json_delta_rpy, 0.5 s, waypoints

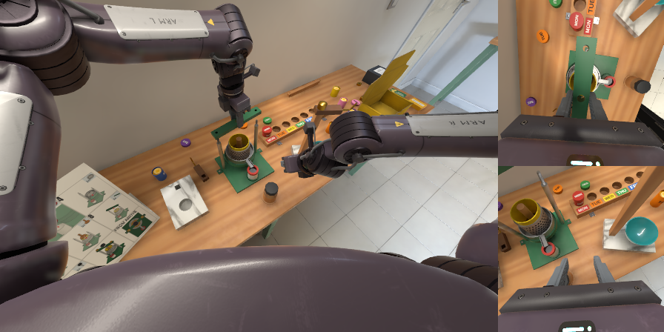R 439 -163 186, 55 9 -83, 16 -99 0, 48. L 583 20 248, 8 -4 -100, -83 -56 -5, 30. Base. Camera 126 -5 656, 54 -2 -84, -4 -100 0

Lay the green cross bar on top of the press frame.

{"right": {"position": {"x": 0.5, "y": 1.0, "z": 0.0}, "rotation": {"roll": -0.1, "pitch": 0.0, "yaw": 0.1}}, "left": {"position": {"x": -0.4, "y": -3.8, "z": -11.7}, "rotation": {"roll": 2.0, "pitch": 4.8, "yaw": -3.4}, "grip": 0.20}, "base": {"forward": 0.0, "left": -0.1, "turn_left": 0.0}}
